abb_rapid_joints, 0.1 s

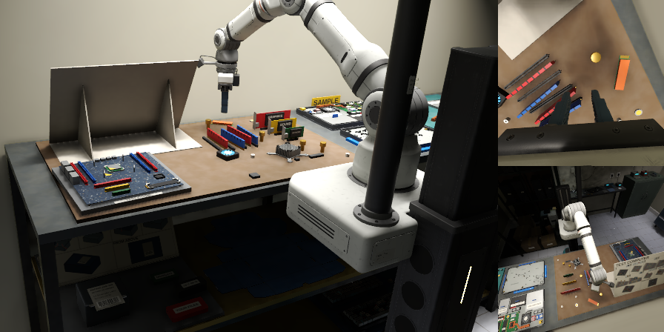R joints -6 52 70 0 58 -55, 730 69 950, -1 0 -100, 87 -49 -1, 33. Torso joints 554. Base. Camera -696 832 1430, 78 -48 -39, -50 -86 6
MoveAbsJ [-5.8,52.5,69.6,0.2,58.2,-55.1], vmax, fine, tool0;
g_MoveTo 33.0;
Set_torso [554.1];
Set_base [0.0,0.0,0.0];

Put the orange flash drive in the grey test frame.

MoveAbsJ [-3.8,61.2,53.0,0.0,65.5,-52.1], vmax, fine, tool0;
